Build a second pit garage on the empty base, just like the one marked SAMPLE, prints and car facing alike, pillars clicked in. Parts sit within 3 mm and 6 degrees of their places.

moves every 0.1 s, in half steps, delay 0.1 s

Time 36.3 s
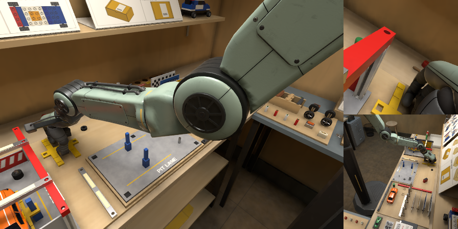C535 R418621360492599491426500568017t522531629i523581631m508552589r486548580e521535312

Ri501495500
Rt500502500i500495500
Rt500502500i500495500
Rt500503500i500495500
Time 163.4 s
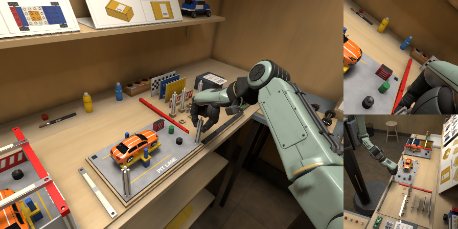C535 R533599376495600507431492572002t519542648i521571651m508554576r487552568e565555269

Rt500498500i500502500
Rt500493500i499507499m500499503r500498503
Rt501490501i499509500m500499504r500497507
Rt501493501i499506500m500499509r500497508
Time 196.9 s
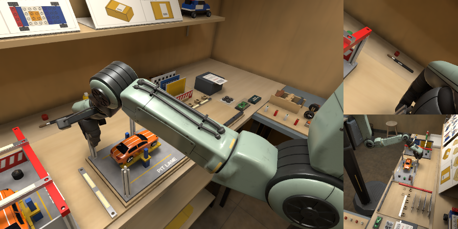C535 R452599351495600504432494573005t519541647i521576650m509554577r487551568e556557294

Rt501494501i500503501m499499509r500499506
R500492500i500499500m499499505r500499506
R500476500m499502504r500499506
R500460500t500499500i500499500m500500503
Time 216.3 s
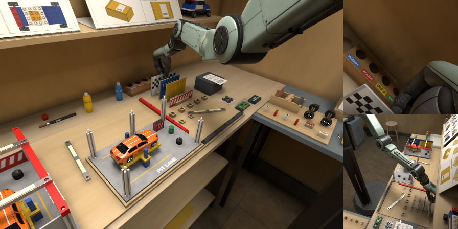C535 R497594470514597522426496567000t520546648i531565649m508565649r487548578e541526360

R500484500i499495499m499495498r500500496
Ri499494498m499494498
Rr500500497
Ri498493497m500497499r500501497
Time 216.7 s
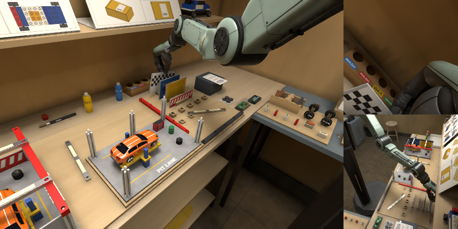C535 R497592470514597522426496567000t520548648i531565650m508562649r487549574e541526360

R498496496t500505499i499495498m500499500r500501497
R492488484502494499500r500501497
R484480468504488498500r500501497
R475470448505482497500t501506498
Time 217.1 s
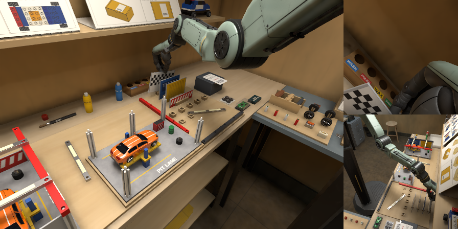C535 R496590468514596523424495565000t520548648i531565650m508562649r487550570e541528358

R467464432505478497500t501508498i498493498m500498499r500501498
R465468419505476497500t501509497m500496498r500502499
R464474411504474498500
R462478407499472498500t501510497i499493498
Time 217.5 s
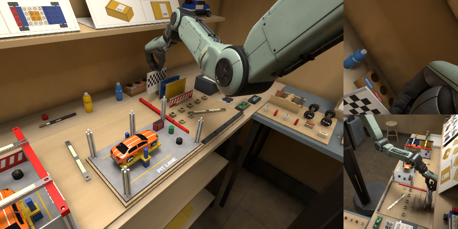C535 R490583455512595530416494553000t519548648i531564650m508563650r487551568e542538346

R461480406499472498500
R463482405499474498500
R463482405499474498500
R463480405499474498500
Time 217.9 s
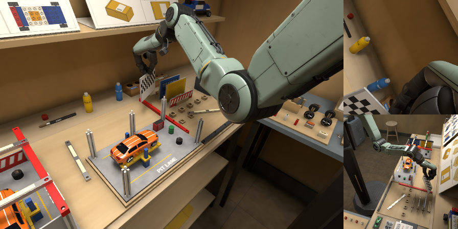C535 R480578432506594533406494533000t519548648i531564650m508563650r487552568e543545334

R463482405498474501500
R462482407498472501500
R462480407499472498500
R463480405499474498500
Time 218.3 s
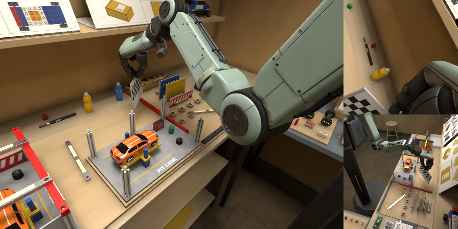C535 R472574411499594534401495513000t519548648i531564650m508563650r487552568e544549324

R463482405500474500500
R466482406500472500500
R469480404500470500500
R478482404500466500500
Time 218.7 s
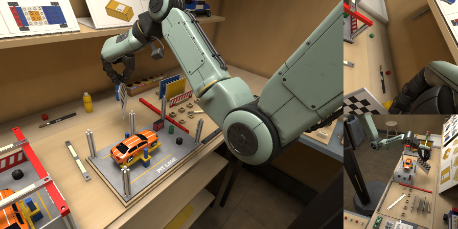C535 R464569390493593535400495492000t519548648i531564650m508563650r487552568e545552316

R485484405500464500500
R495486411501464502500t502510497i498493497
R502488417501464502500
R510490424501464502500
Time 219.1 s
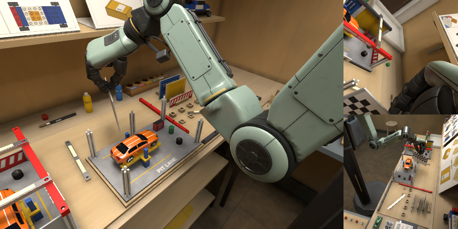C535 R461566370483593534406495466000t519548648i531563650m508563650r487552568e547554310

R514490429501466502500
R521492432501466502500
R525494437501464502500
R528494438501464502500
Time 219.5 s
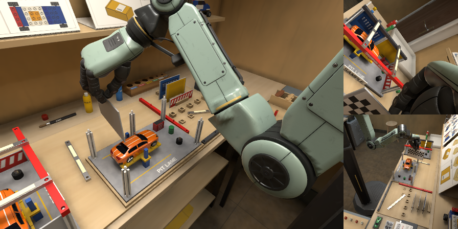C535 R465563354473591530418495443000t519548648i531564650m508563650r487552568e551555304

R528492438501466502500
R512488438499476498500
R495486440500488496500
R487496460
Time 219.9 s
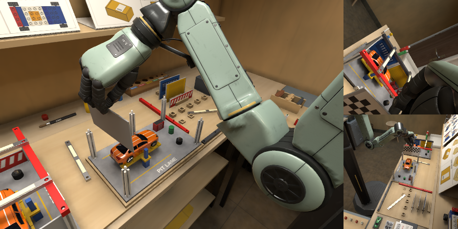C535 R469561340467591525432495427000t519548648i531564650m508563650r487552568e554556300

R492510484501500497500
R496512497
hold
Rt503510496
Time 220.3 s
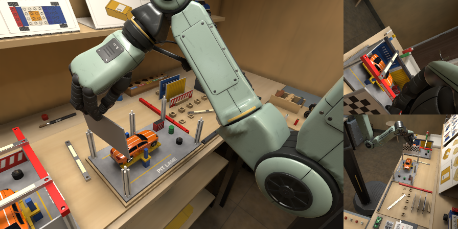C535 R467562336468591526432498427000t519548648i531564650m508563650r487552568e555557298

hold
hold
R502500499498502501500
R503500501495506504500
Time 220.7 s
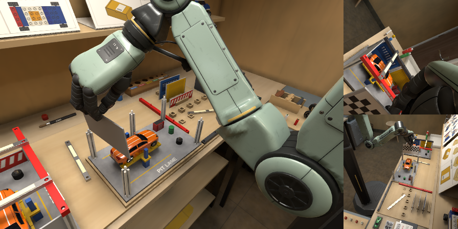C535 R467562336468591526432497427000t520548648i531563650m509563650r487552568e555557299

R503498501495506504500
R503498501497506504500
R500498500497506504500
R500500500495504504500
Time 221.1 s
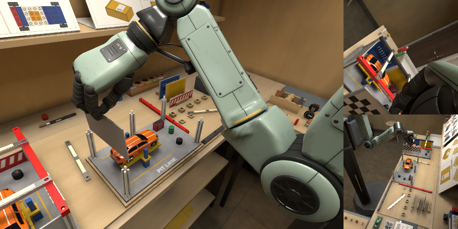C535 R468562336467591524429493430000t520548648i531563650m509563650r487552568e557557297

R502500499496504506500
R502498499498506505500
R503498501497506504500
R503498501497504504500
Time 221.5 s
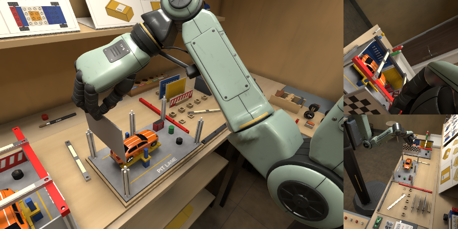C535 R468562336464590523427488433000t520548648i531563650m509563650r487552568e559557295

R500500500
hold
hold
hold
hold
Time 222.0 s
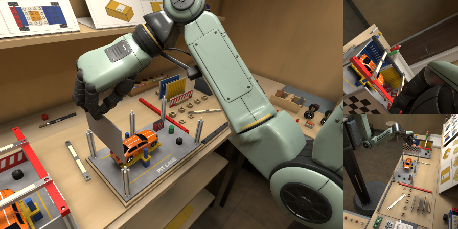C535 R468562336464590523426487434000t520548648i531563650m509563650r487552568e559557295

R502500499499500503500
R502500499500500504500
R500502500
R500506500
R500510500t504510497
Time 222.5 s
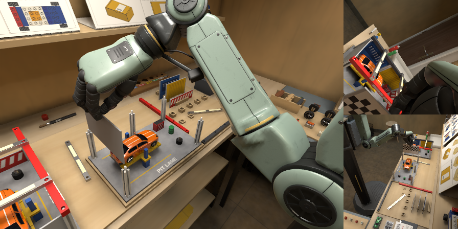C535 R468562336462590523426485434000t520548648i531563650m509563650r487552568e560557294

R500510500
R500510500
R500508500
R500504500
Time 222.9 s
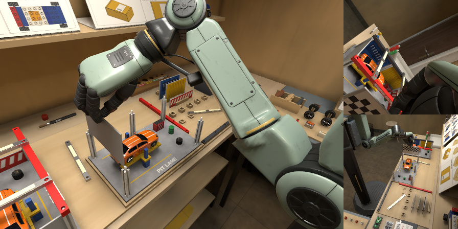C535 R468564336462590523426485434000t520548648i531563650m509563650r487552568e561557293

hold
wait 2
R501500502
R501502502497500499500
R500506500
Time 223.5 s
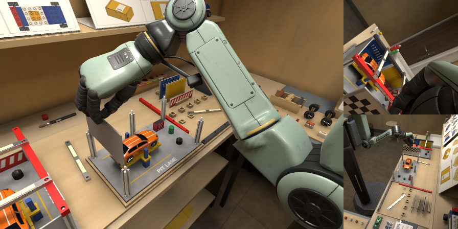C535 R468565336462590523426485434000t520548648i531563650m509563650r487552568e561557293

R500510500
R500510500
R500510500
R500510500
